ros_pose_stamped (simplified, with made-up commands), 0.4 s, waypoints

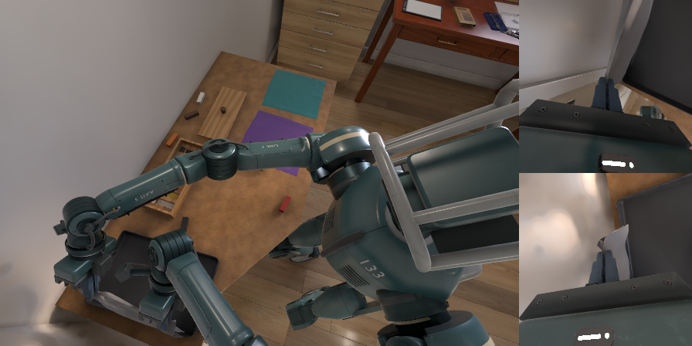R 706 -63 168, 33 51 -80, -43 -67 -60, 3. L 550 45 174, 33 52 -79, -43 -66 -61, 2. Base. Camera 370 64 808, -16 -45 -88, -97 26 5
right_pose: {position: {x: 0.7059, y: -0.0625, z: 0.1681}, orientation: {x: -0.909, y: 0.268, z: -0.090, w: 0.306}}
right_gripper: {position: 0.0027}
left_pose: {position: {x: 0.5496, y: 0.0453, z: 0.1743}, orientation: {x: -0.908, y: 0.267, z: -0.088, w: 0.311}}
left_gripper: {position: 0.0023}
base: {forward: 0.0000, left: 0.0000, turn_left: 0.000}

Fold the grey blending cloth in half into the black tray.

right_pose: {position: {x: 0.7056, y: -0.0636, z: 0.1688}, orientation: {x: -0.910, y: 0.269, z: -0.092, w: 0.302}}
right_gripper: {position: 0.0005}
left_pose: {position: {x: 0.5488, y: 0.0443, z: 0.1748}, orientation: {x: -0.908, y: 0.268, z: -0.088, w: 0.309}}
left_gripper: {position: 0.0000}
base: {forward: -0.0006, left: -0.0010, turn_left: 0.000}
